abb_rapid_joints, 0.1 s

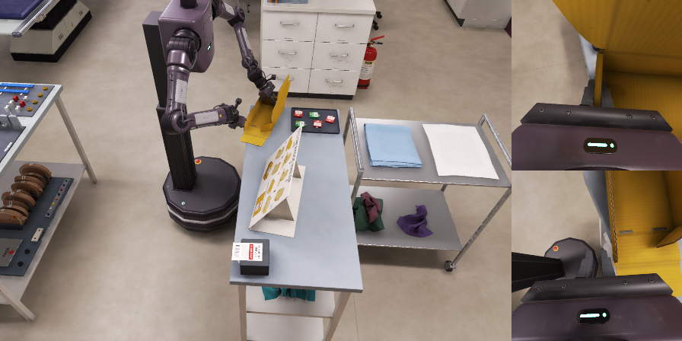R joints 0 54 -53 116 -33 -24 25, 273 -66 853, 12 56 -82, 97 -22 -1, 15. L joints 30 54 -86 105 9 -42 71, 451 162 844, 64 -14 -76, -22 -97 0, 9. Torso joints 859. Base. Camera 577 -1607 2181, -9 68 -73, 99 15 1
T_ROB_R: MoveAbsJ [0.2,53.7,-52.8,116.2,-33.4,-24.2,24.7], vmax, fine, tool0;
T_ROB_R: g_MoveTo 14.9;
T_ROB_L: MoveAbsJ [30.2,54.3,-86.4,105.2,8.9,-42.0,70.9], vmax, fine, tool0;
T_ROB_L: g_MoveTo 9.0;
Set_torso [858.9];
Set_base [0.0,0.0,0.0];

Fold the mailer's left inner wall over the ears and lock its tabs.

T_ROB_R: MoveAbsJ [1.3,53.4,-52.3,115.5,-34.6,-23.8,25.2], vmax, fine, tool0;
T_ROB_L: MoveAbsJ [30.0,54.2,-87.1,104.7,10.6,-41.4,69.7], vmax, fine, tool0;
T_ROB_L: g_MoveTo 0.0;
